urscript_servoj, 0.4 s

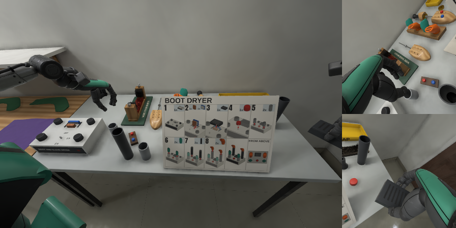R joints 90 56 -76 107 -126 90 -97, 564 -245 233, 2 9 -100, 83 -55 -4, 51, tips 15 11 125, 23 78 125, 6 78 125, -10 42 56, -22 42 51. L joints 86 113 -76 119 90 -54 9, 400 479 234, 1 0 -100, -100 -1 -1, 24, tips 15 -27 125, 24 -66 125, 6 -67 126, -10 -40 66, -22 -39 59. Torso joints 237. Base. Head 27 33. Camera 137 40 537, 66 38 -64, 45 -89 -6
servoj([1.5778, 0.9792, -1.3186, 1.8653, -2.1932, 1.5711, -1.6994]) # right
rq_move(119) # right
set_thumb([0.015, 0.011, 0.125]) # right
set_index([0.023, 0.078, 0.125]) # right
set_middle([0.006, 0.078, 0.125]) # right
set_ring([-0.010, 0.042, 0.056]) # right
set_little([-0.022, 0.042, 0.051]) # right
servoj([1.5082, 1.9678, -1.3233, 2.0711, 1.5771, -0.9453, 0.1491]) # left
rq_move(190) # left
set_thumb([0.015, -0.027, 0.125]) # left
set_index([0.024, -0.066, 0.125]) # left
set_middle([0.006, -0.067, 0.126]) # left
set_ring([-0.010, -0.040, 0.066]) # left
set_little([-0.022, -0.039, 0.059]) # left
set_torso([0.237])
set_base([0.000, 0.000, 0.0000])
set_head([0.4707, 0.5833])

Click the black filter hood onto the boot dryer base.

servoj([1.5702, 0.9992, -1.3177, 1.8866, -2.1819, 1.5540, -1.7269]) # right
rq_move(158) # right
set_thumb([0.019, 0.058, 0.110]) # right
set_index([0.021, 0.053, 0.119]) # right
set_middle([0.005, 0.054, 0.117]) # right
set_ring([-0.011, 0.042, 0.056]) # right
set_little([-0.021, 0.041, 0.051]) # right
servoj([1.5081, 1.9685, -1.3230, 2.0722, 1.5761, -0.9453, 0.1499]) # left
rq_move(189) # left
set_index([0.024, -0.067, 0.126]) # left
set_middle([0.006, -0.067, 0.125]) # left
set_little([-0.021, -0.039, 0.059]) # left
set_base([0.000, 0.000, -0.0005])
